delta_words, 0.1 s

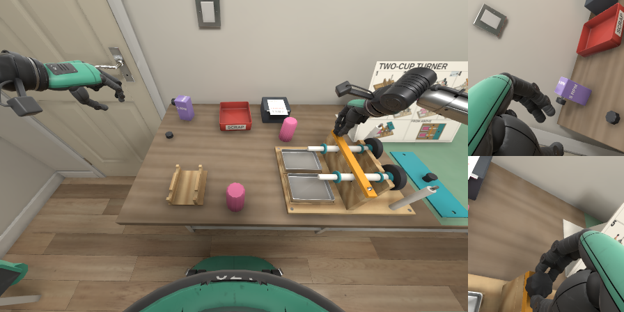R 359 355 395, 0 100 0, 34 0 94, 23, tips 14 28 124, 24 67 125, 6 65 125, -9 41 57, -21 40 52. L -349 251 397, -7 91 41, -69 25 -68, 32, tips 15 -23 124, 23 -70 125, 6 -70 125, -10 -40 66, -22 -39 59. Base. Head 0 46. Camera 493, 0 78 62, 100 0 0

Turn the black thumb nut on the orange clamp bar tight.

R up 1 away 1 cw 15 tipright 1 close 15t501507498i499497499m500497499r499500500l500500500 L right 0 open 1t500500500i500500500m500501500r500500500l500500500 B500500500
